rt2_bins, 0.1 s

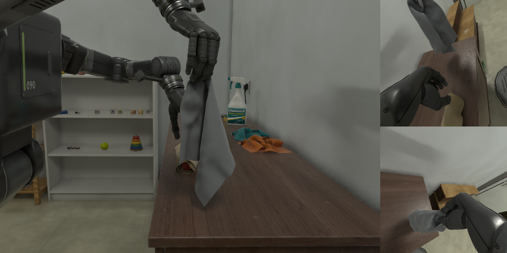R 427 -10 1093, 0 0 -100, 70 -71 0, 0, tips 15 42 125, 21 54 126, 3 50 125, -13 47 122, -28 49 109. L 388 196 917, 0 0 -100, -58 82 0, 24, tips 15 -27 124, 21 -66 125, 4 -66 125, -12 -67 121, -28 -69 109. Base. Camera 377 -670 1108, 4 98 -18, 100 -4 1

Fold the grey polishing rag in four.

0 129 128 126 128 128 128 255 128 128 128 128 128 128 128 128 128 128 128 128 128 128 128 128 128 128 128 128 128 191 128 128 128 128 128 128 128 128 128 128 128 128 128 128 128 128 128 128
